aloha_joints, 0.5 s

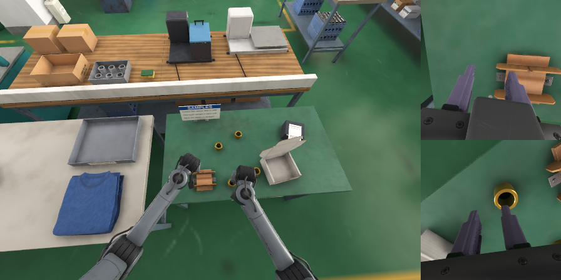R joints -2 4 -27 95 37 -89 9, 400 -148 906, 6 -3 -100, 32 95 -1, 32. L joints 10 7 -33 86 1 -86 28, 471 109 917, 18 12 -98, -7 -99 -13, 47. Torso joints 631. Base. Head 0 63. Camera 223 0 1745, 45 0 -89, 0 -100 0
[0.174, 0.126, -0.580, 1.509, 0.010, -1.498, 0.482, 0.50, -0.032, 0.067, -0.463, 1.655, 0.639, -1.559, 0.155, 0.34, 0.631, 0.000, 0.000, 0.000, 0.000, 1.099]

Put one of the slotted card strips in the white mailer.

[0.181, 0.194, -0.638, 1.517, 0.032, -1.379, 0.500, 0.34, -0.019, 0.017, -0.471, 1.620, 0.292, -1.528, -0.229, 0.34, 0.631, 0.000, 0.000, 0.000, -0.001, 1.099]
